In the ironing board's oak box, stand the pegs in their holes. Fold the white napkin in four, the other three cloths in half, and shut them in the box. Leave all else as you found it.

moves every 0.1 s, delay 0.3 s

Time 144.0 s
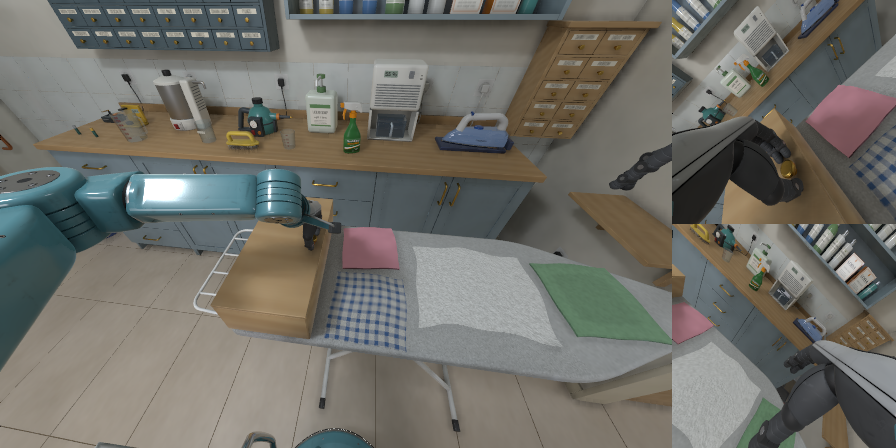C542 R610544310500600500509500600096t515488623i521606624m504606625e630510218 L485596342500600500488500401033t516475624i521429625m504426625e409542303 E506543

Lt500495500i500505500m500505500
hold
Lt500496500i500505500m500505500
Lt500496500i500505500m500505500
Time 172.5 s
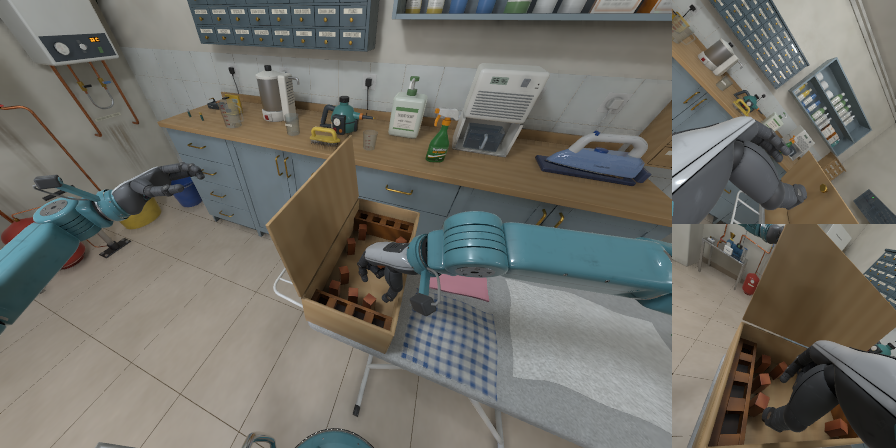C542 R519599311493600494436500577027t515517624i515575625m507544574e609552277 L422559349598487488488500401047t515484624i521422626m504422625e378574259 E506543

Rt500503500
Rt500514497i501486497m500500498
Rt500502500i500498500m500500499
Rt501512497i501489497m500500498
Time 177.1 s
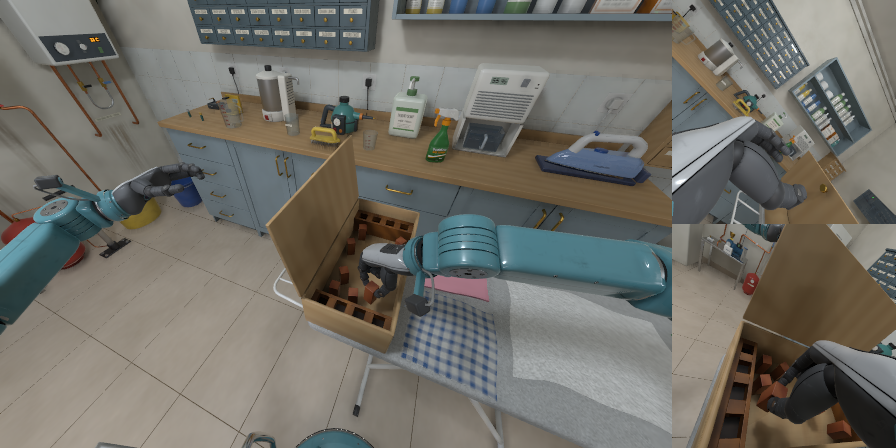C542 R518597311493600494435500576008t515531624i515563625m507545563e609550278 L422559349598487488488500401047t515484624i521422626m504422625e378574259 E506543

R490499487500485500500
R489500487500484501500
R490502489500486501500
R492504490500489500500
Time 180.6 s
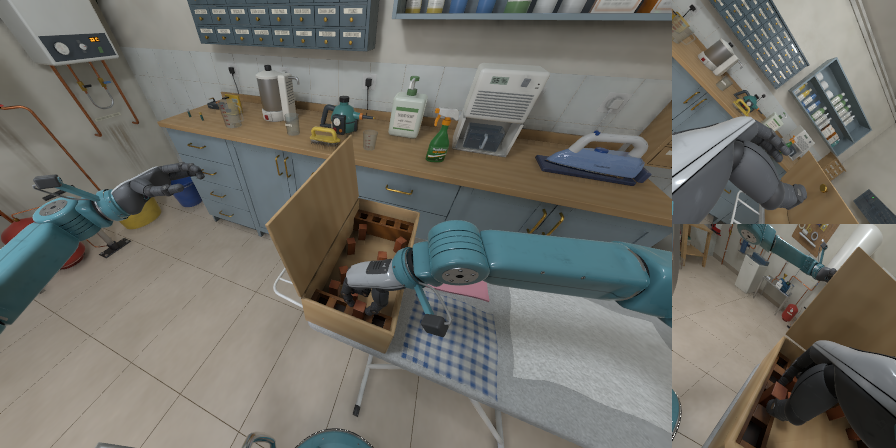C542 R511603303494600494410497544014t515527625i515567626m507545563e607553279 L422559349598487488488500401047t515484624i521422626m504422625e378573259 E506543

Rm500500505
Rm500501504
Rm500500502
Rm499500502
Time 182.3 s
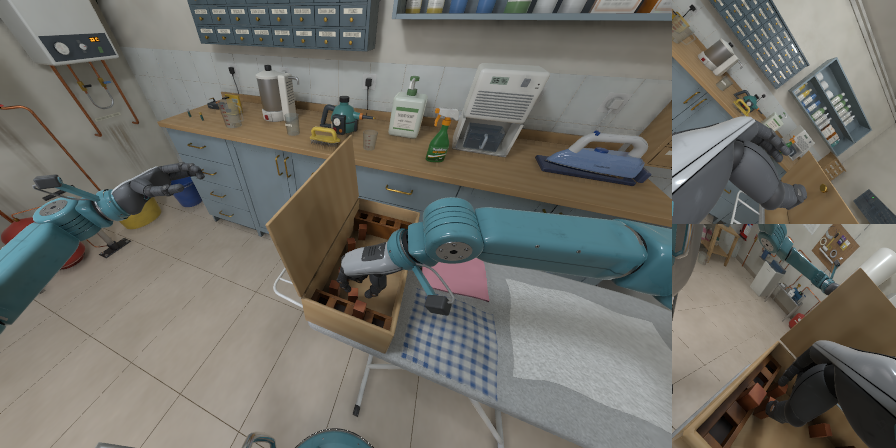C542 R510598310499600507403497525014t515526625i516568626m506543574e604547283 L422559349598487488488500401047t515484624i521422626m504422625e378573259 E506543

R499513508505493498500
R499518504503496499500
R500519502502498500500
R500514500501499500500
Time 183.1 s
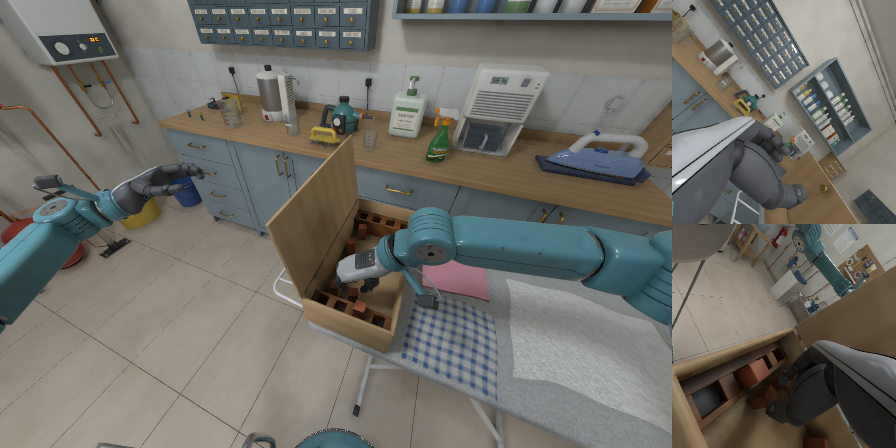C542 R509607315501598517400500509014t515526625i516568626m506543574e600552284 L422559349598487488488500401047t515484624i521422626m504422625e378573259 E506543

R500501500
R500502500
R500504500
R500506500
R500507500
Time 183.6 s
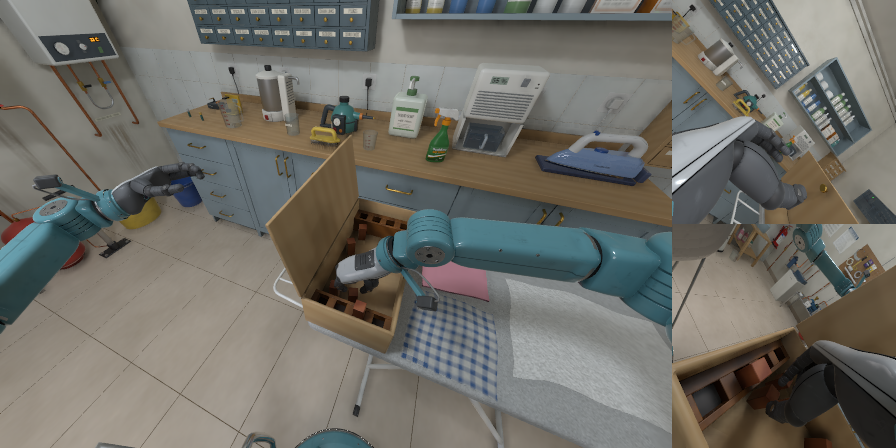C542 R509608315501598517400500509014t515526625i516568626m506543574e600552285 L422559349598487488488500401047t515484624i521422626m504422625e378573259 E506543

R500506500
R500505500
hold
R500502499
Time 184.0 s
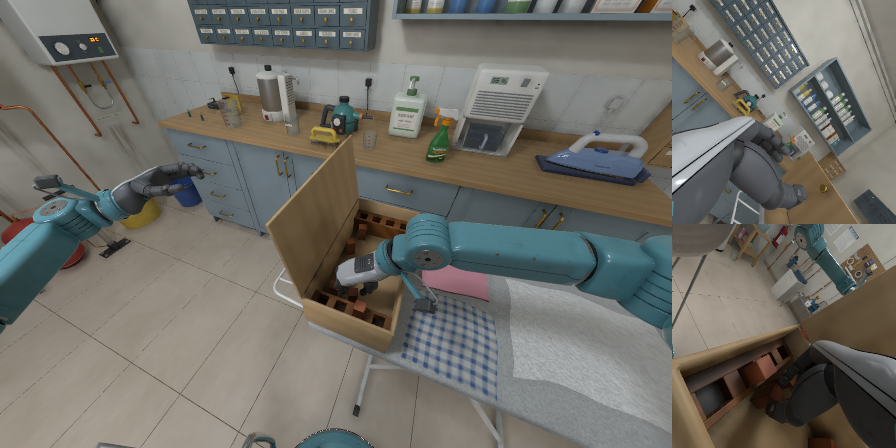C542 R509610316501598517400500509014t515526625i516568626m506543574e600553284 L422559349598487488488500401047t515484624i521422626m504422625e378573259 E506543

hold
hold
hold
Rt500506500i500494500
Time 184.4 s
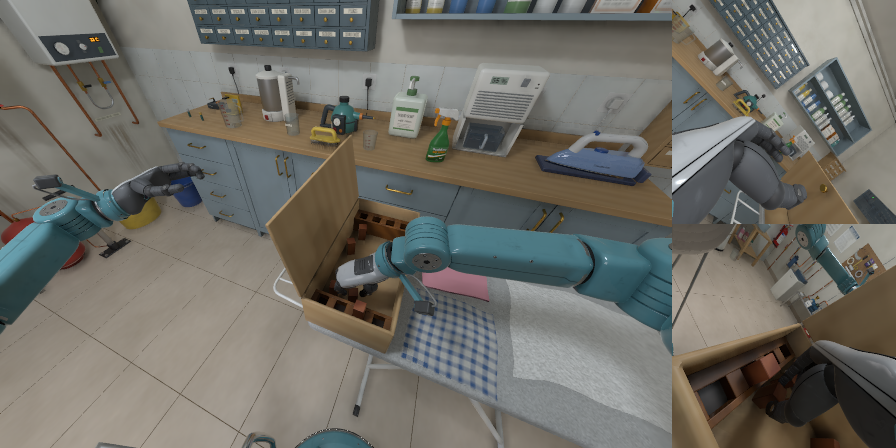C542 R509612315501598517400500509014t515526625i516568626m506543574e600554284 L422559349598487488488500401047t515484624i521422626m504422625e378573259 E506543

hold
Ri500493500
Rt500501499i500497499
Rt501505499i501493498m500500499
Rt501510497i501490497m501500497
Rt501512497i501489497
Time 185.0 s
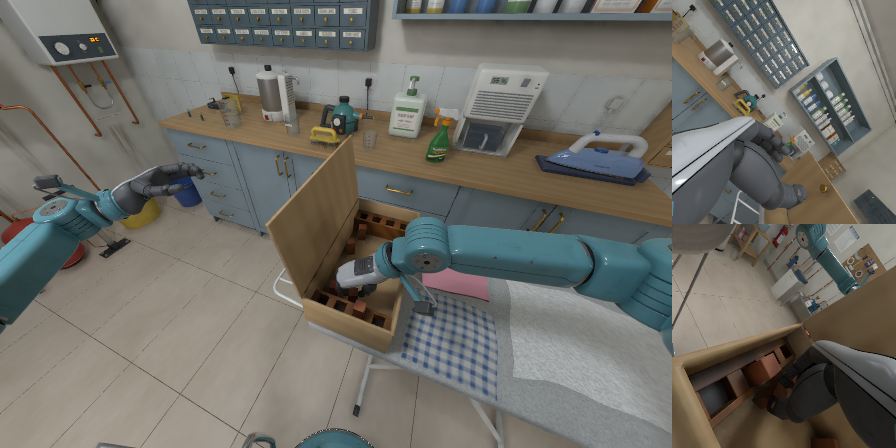C542 R509611315501598517400500509009t515530625i515564626m506543574e600554284 L422559349598487488488500401047t515484624i521422626m504422625e378573259 E506543

Rm500500497
Rt501512497i502489497m500500497
Rm500500497
Rm500500497
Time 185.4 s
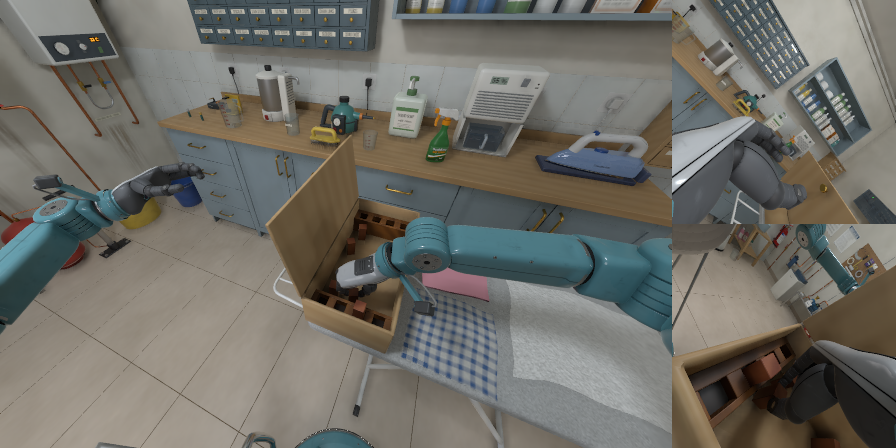C542 R509612315501598517400500509007t515530624i515563626m507543571e600554284 L422559349598487488488500401047t515484624i521422626m504422625e378573259 E506543

hold
Rt501511497m500500497
R500498500
R500494500m500500497
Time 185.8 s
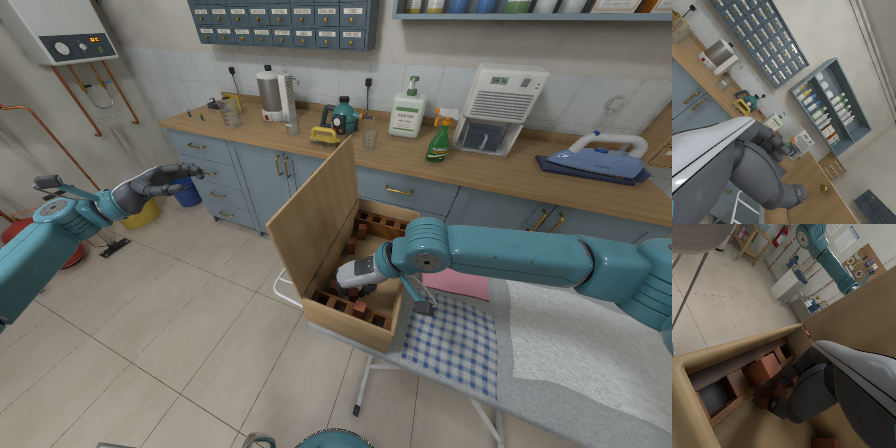C542 R509612315501598517400500509007t515531624i516563626m507543568e600554284 L422559349598487488488500401047t515484624i521422626m504422625e378573259 E506543

R500487500
R500480500
R501476501m500501499
R501475500e502483502
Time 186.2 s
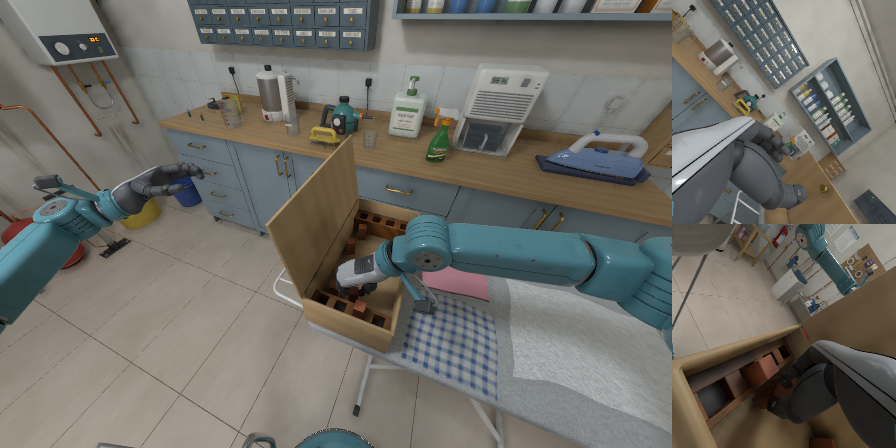C542 R509609315501598517400500509007t515531624i516563626m507544564e600553284 L422559349598487488488500401047t515484624i521422626m504422625e378573259 E506543

R501477500500503500500
R502482499500507500500
R504489498500511500500
R506495498500514500500
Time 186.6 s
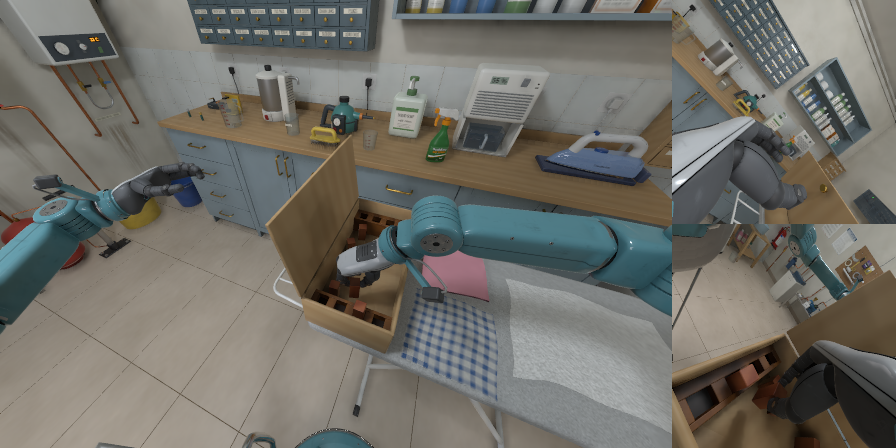C542 R509599315501598517401500510008t515531624i516563626m507544563e601547285 L422559349598487488488500401047t515484624i521422626m504422625e378573259 E506543

R507498497500516500500
R508500496500517500500
R508500497500518500500
R507499497500518500500
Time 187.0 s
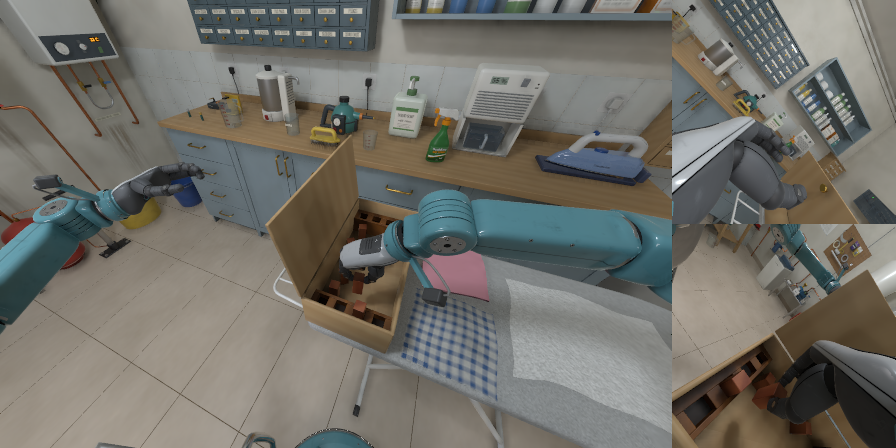C542 R512596314505598517404499529008t515531624i516563626m507544563e603545284 L422559349598487488488500401047t515484624i521422626m504422625e378573259 E506543

R506499497500517500500
R507499497500517500500
R507499497500517500500
R507499497500517500500e497500502
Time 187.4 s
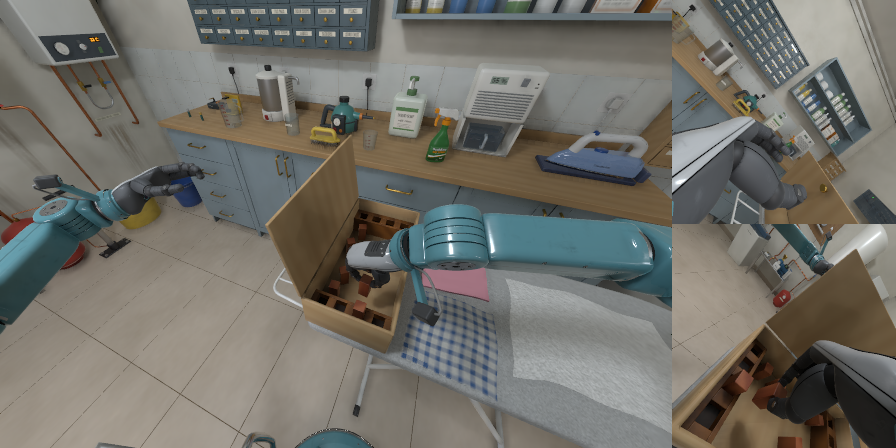C542 R515595313508598515414499550008t515531624i516563626m507544563e604547283 L422559349598487488488500401047t515484624i521422626m504422625e378573259 E506543

R507500497500517500500e496499503
R507500497500517499500
R507500496499518499500
R507499497500518500500
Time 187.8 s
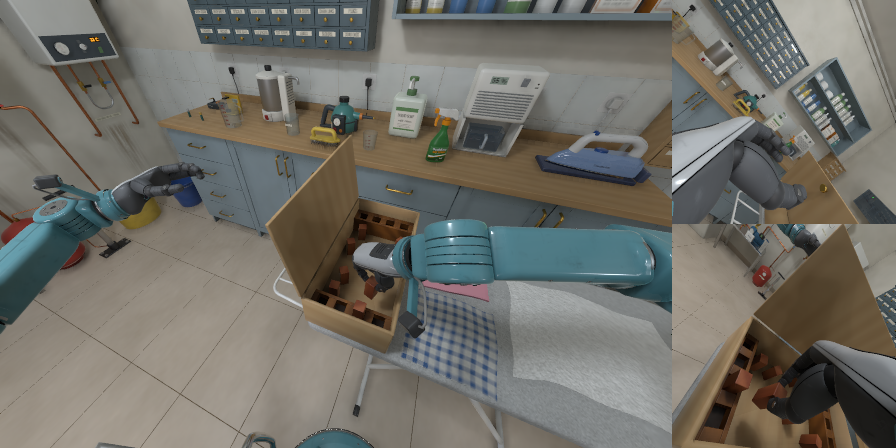C542 R518595312512598513431499572008t515531624i516563626m507544563e603548283 L422559349598487488488500401047t515484624i521422626m504422625e378573259 E506543

R507499497500517500500
R507499497500517500500
R505500496500517500500
R502500494500517500500
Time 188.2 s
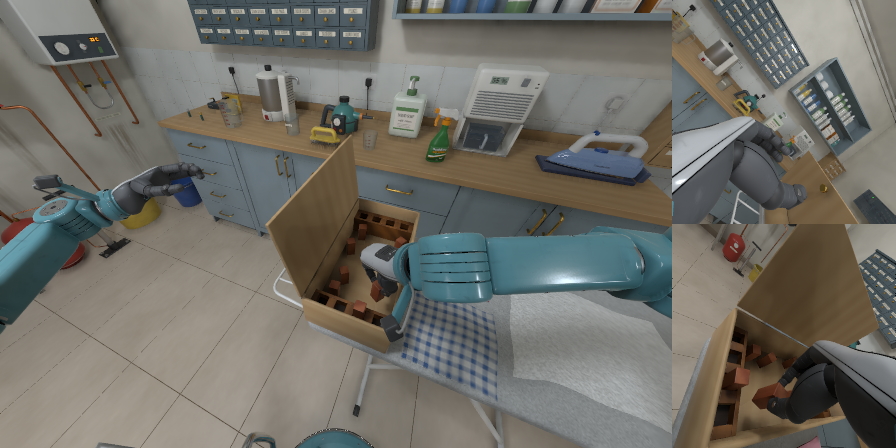C542 R521595310515599509452499588008t515531624i516563626m507544563e600549285 L422559349598487488488500401047t515484624i521422626m504422625e378573259 E506543

R500499493500517499500
R498499492500517499500e480499511
R497499492500517500500e479492512
R498500492500517500500e479489511
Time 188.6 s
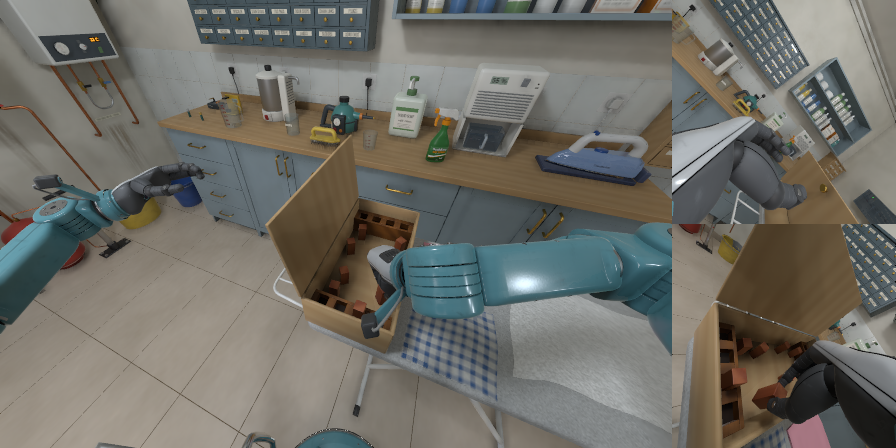C542 R523595308516599505476500597008t515531624i516563626m507544563e594551288 L422559349598487488488500401047t515484624i521422626m504422625e378573259 E506543

R498500491500517499500e479489511
R498499491500517500500e478489509
R498499492500518500500e479487509
R498500492499518500500e479482508
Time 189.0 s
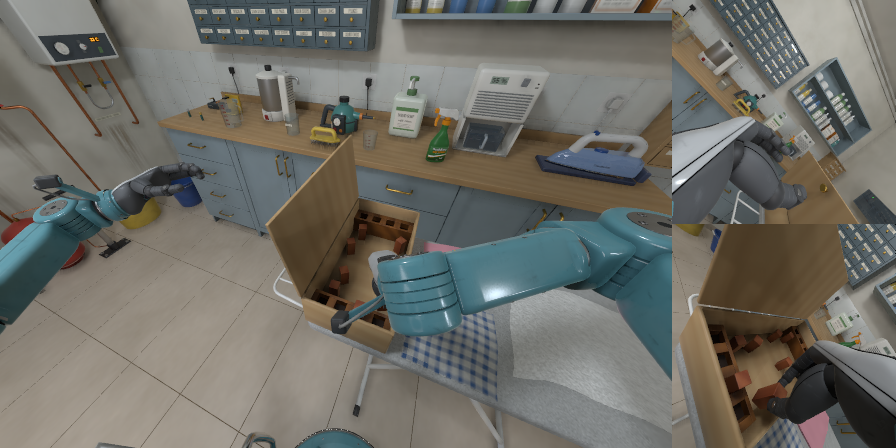C542 R522595304517599501498499600008t515531624i516563626m507544563e588549292 L422559349598487488488500401047t515484624i521422626m504422625e378574259 E506543

R498501493500516500500e481479507
R499502493500514500500e484482505
R499504494500511500500e486490503
R499505497500507500500e491494502
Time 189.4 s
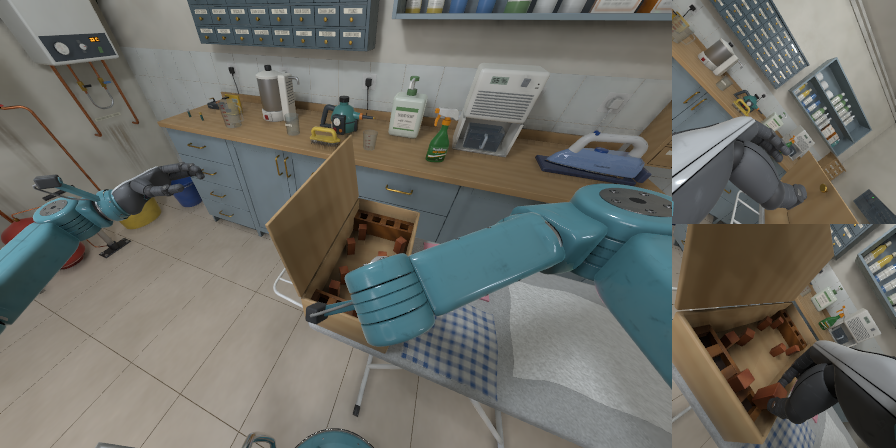C542 R521594301517599496523500597008t515531624i516563626m507544563e579543295 L422559349598487488488500401047t515484624i521422626m504422625e378574259 E506543

R499504499e495496501
R500501500499501500500e498498500
R500500500e501498500
hold
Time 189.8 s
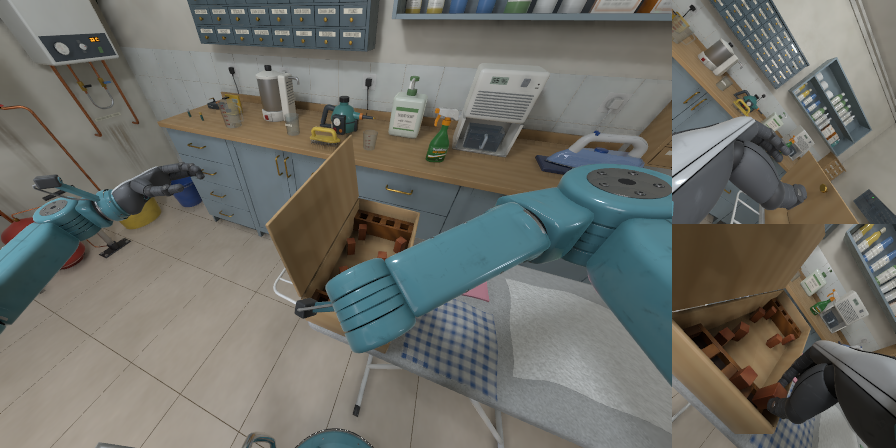C542 R521596299516599495536499593008t515531624i516563626m507544563e573537297 L422559349598487488488500401047t515484624i521422626m504422625e378573259 E506543

hold
R500501501
R500503502e498495500
R500504501e497492500
R500504501e497492500
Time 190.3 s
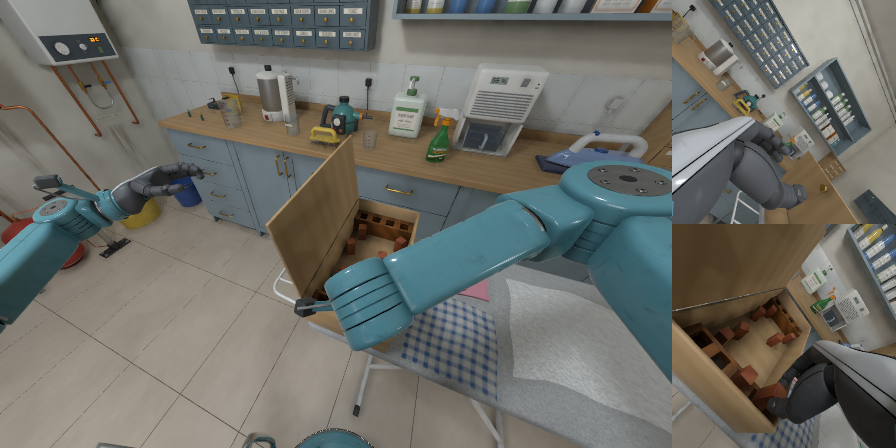C542 R521596299516599494537500593008t515531624i516563626m507544563e573537297 L422559349598487488488500401047t515484624i521422626m504422625e378573259 E506543

R499504500e497493500
R500504500e497493500
R500503500e497493500
R500504500e496493500
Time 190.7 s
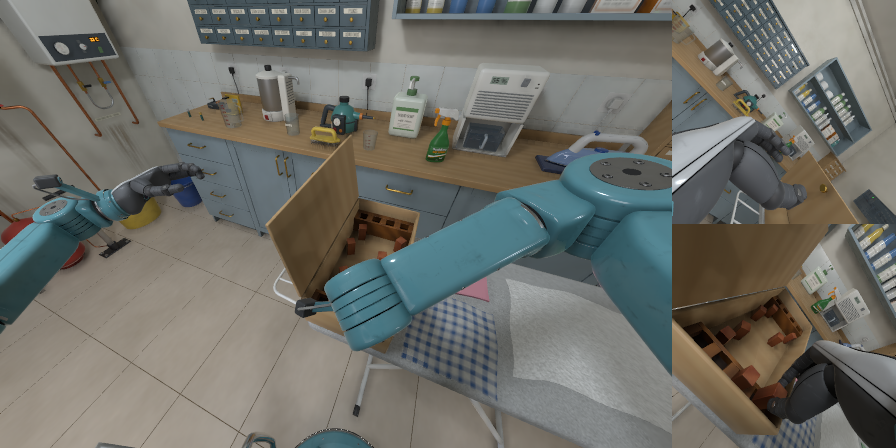C542 R521598299516599494537500593008t515531624i516563626m507544563e572534297 L422559349598487488488500401047t515484624i521422626m504422625e378573259 E506543

R500504500e497493500
R500503500e497493500
R500502500
hold
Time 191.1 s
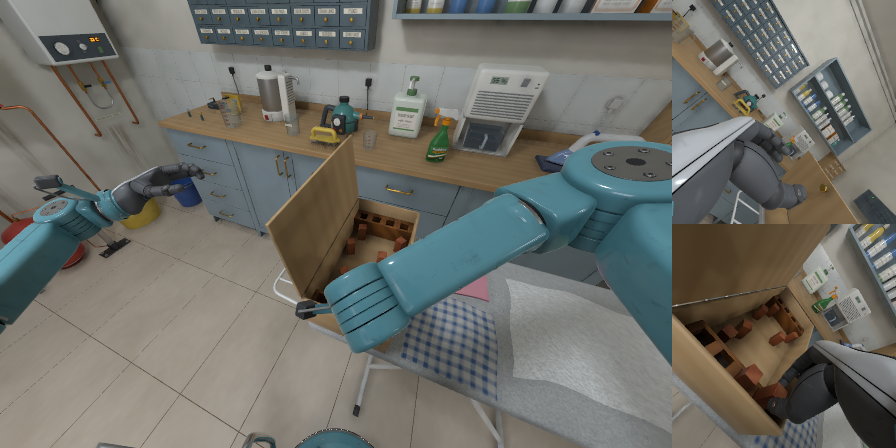C542 R521599299516599494537500593008t515531624i516563626m507544563e571531297 L422559349598487488488500401047t515484624i521422626m504422625e378573259 E506543

hold
Rt501509498i501492498
Rt500503499i500497499
Rt500499500i500501500
Rt500498500i500501500
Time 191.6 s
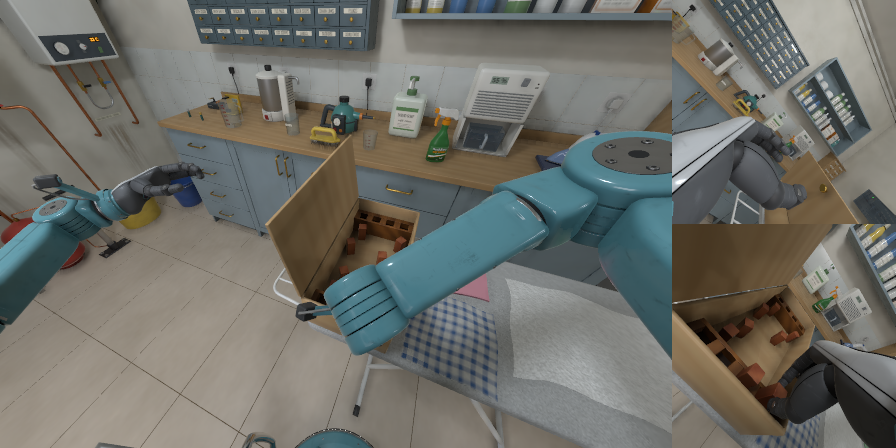C542 R521600299516599494537500593008t515531624i516563626m507544563e570530297 L422558349598487488488500401047t515484624i521422626m504422625e378573259 E506543

Rt500498500i500502500
Rt500498500i500502500
Rt500497500i500502500
hold
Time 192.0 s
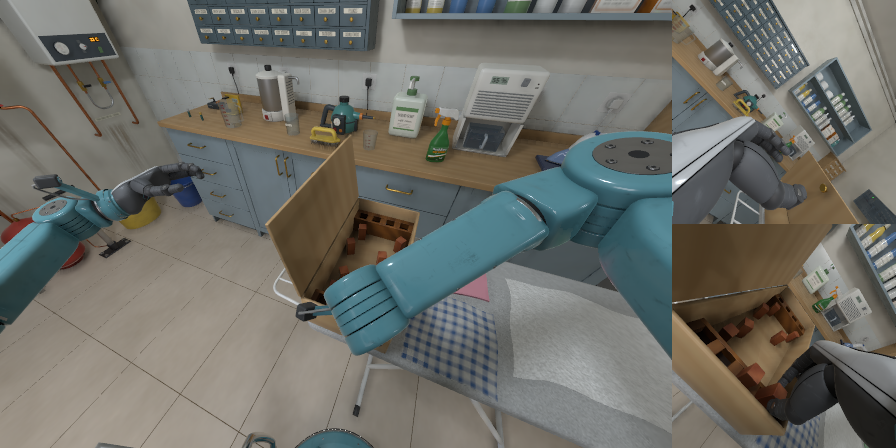C542 R521600299516599494537500593011t515529625i516565626m507544563e570530297 L422558349598487488488500401047t515484624i521422626m504422625e378573259 E506543

Rt500497500
hold
Rt500497500
hold
hold
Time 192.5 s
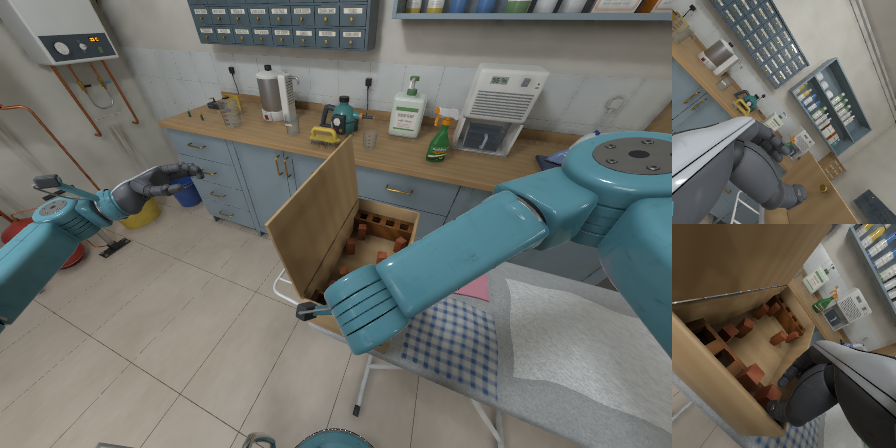C542 R521600299516599494537500593013t515527624i516567626m507544563e570530297 L422558349598487488488500401047t515484624i521422626m504422625e378573259 E506543

hold
hold
R500496500t500498501e498493499
R500491500501499500500e497485498
R499487501501497500500t500500501m500500502e498479497
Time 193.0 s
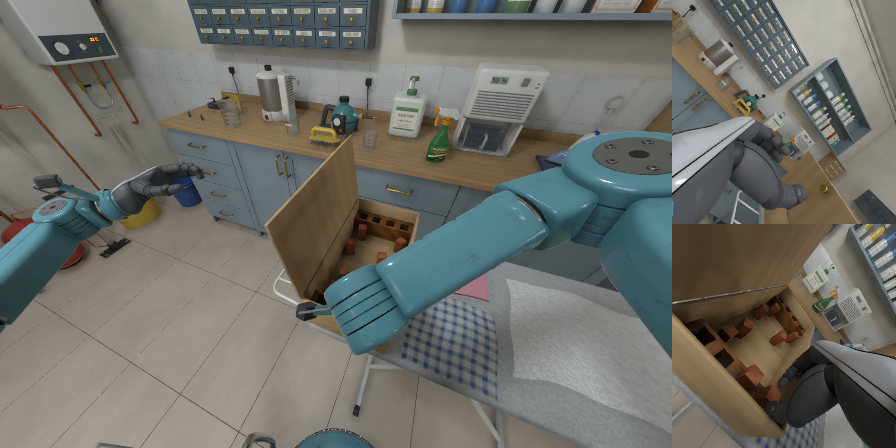C542 R521600299516599494537500593014t515526624i516567626m507544563e570530297 L422558349598487488488500401047t515484624i521422626m504422625e378573259 E506543

R497485501501494500500t500502500m500499506e501482497
R495489503501490500500t500503499m500500506e502486497
R495494505502487499500
R494498506503484499500i499499499m500501504
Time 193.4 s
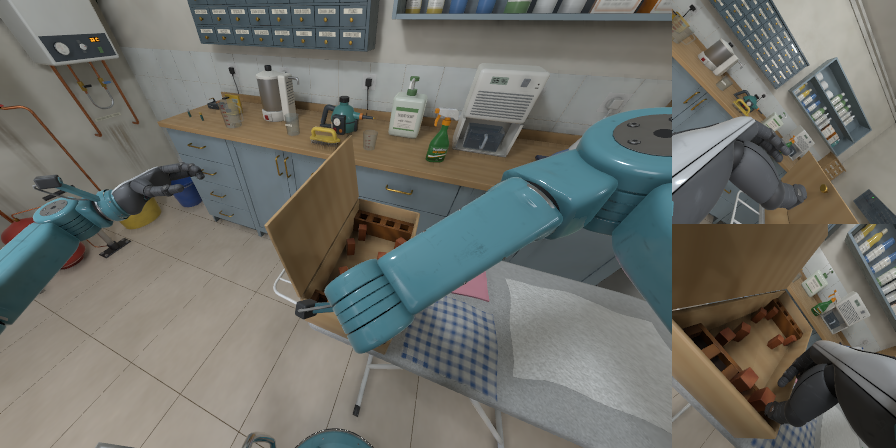C542 R520595300516599496532499595015t515525625i516567626m507544566e570522296 L422559349598487488488500401047t515484624i521422626m504422625e378573259 E506543

R493500506503483500500m500500502
R493501506503483500500m500500502
R493501505503483500500m499500502
R493501505503483500500
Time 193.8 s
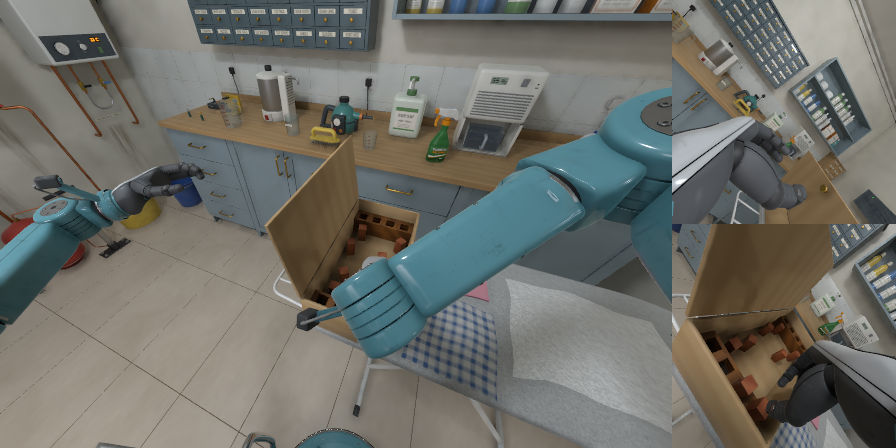C542 R518594302517598502514496599013t515528624i515566626m507544571e570520295 L422559349598487488488500401047t515484624i521422626m504422625e378573259 E506543

R493501506503483500500m500500502
R494501506503483499500
R494501506503483500500t500499500e507495496
R494501506503483500500m500500501
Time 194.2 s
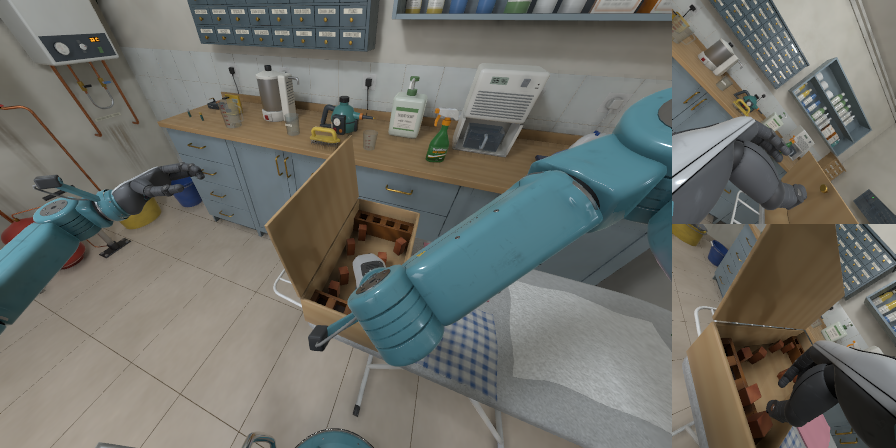C542 R514595305516598511486491599012t515528624i515566625m506544573e574519294 L422559349598487488488500401047t515484624i521422626m504422625e378574259 E506543

R493500506503483500500
R493500506503483500500
R494501506503483500500
R494501506503483500500
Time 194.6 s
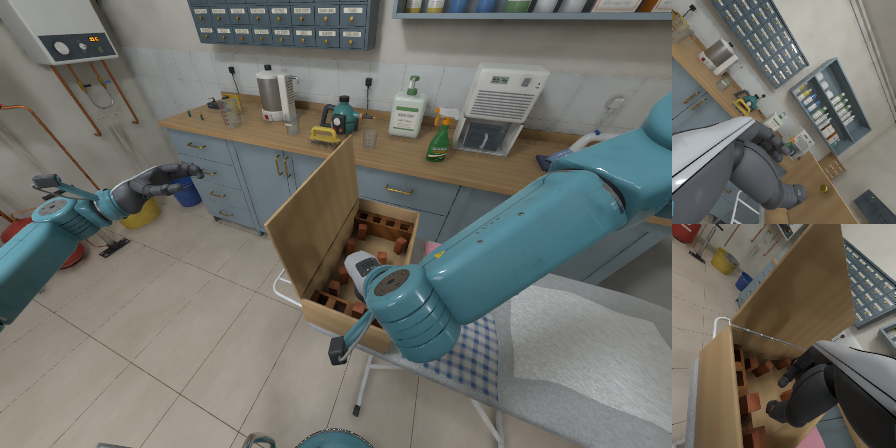C542 R512594307513597519464487593013t515527624i515566625m507544574e577517293 L422558349598487488488500401047t515484624i521422626m504422625e378573259 E506543

R494501506503483500500i500501500e512498496
R494501506503483500500e510497496 Le501499500
R494501505503483500500
R494502506502484499500
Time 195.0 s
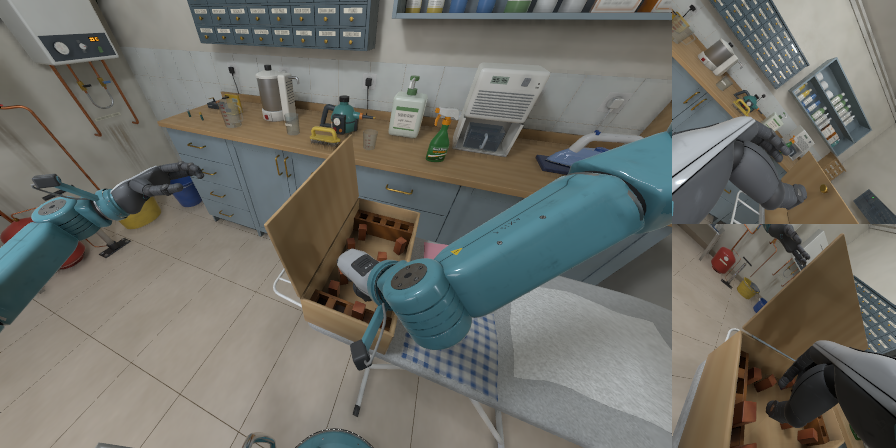C543 R509596311507596526440483578013t515527624i515566625m507544574e583518291 L422559349598487488488500401047t515484624i521422626m504422625e379574259 E506543

R494500508503484500500
R494501506503483500500
R494501506503483500500
R494501506503483500500
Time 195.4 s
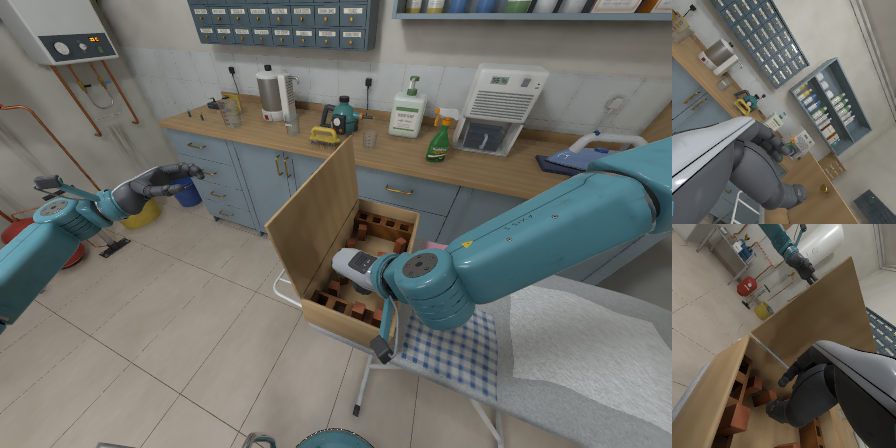C542 R506596313501595532423481560014t515527624i515567625m507544574e587517290 L422559349598487488488500401047t515484624i521422626m504422625e379574259 E506543

R494501506502483500500
R494501506502483500500
R494501507503483499500
R494502507503483499500
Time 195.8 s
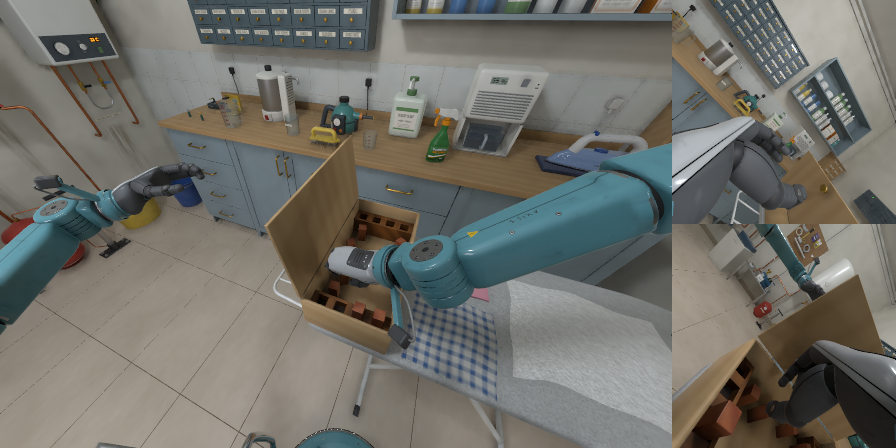C542 R503596316493593535410479538014t515527624i515567625m507544574e590517289 L422559349598487488488500401047t515484624i521422626m504422625e378574259 E506543

R494503506503484500500t500499500
R495508505502487500500
R497514504501491500500
R498521502501495500500
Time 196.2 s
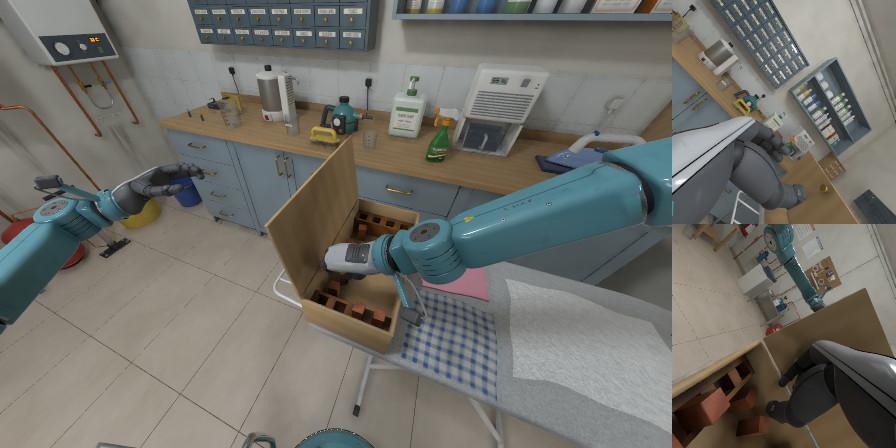C542 R500597319485592536403479514014t515527624i515567625m507544574e590517289 L422559349598487488488500401047t515484624i521422626m504422625e379574259 E506543

R499525501
R500521500500499500500
R500514500
R500507500
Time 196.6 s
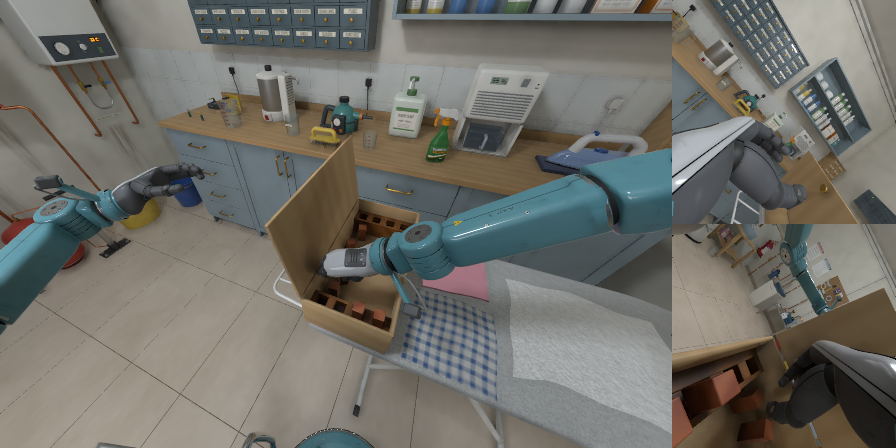C542 R499605320482592536402479505014t515526624i515567625m507544574e589524291 L422559349598487488488500401047t515484624i521422626m504422625e378574259 E506543

hold
hold
hold
R500501500
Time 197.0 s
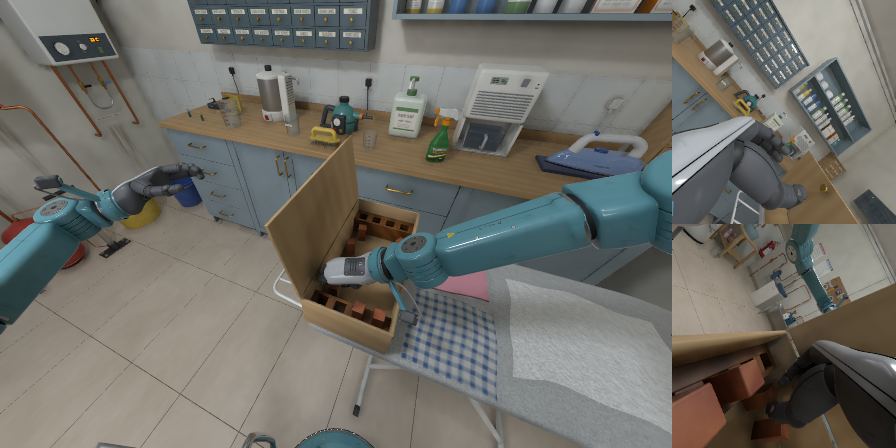C542 R499609320482592536402479504014t515526624i515567625m507544574e589528291 L422559349598487488488500401047t515484624i521422626m504422625e378574259 E506543

R500502500
R500504500
R499506499
R499507499
R499507500
R500505500
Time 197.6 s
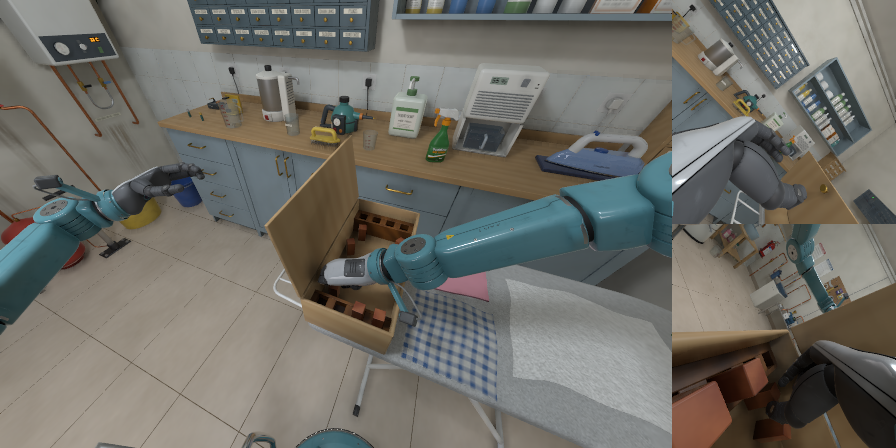C542 R499610320482592536402479504014t515526624i515567625m507544574e589530292 L422559349598487488488500401047t515484624i521422626m504422625e378574259 E506543

R500503500
hold
hold
hold
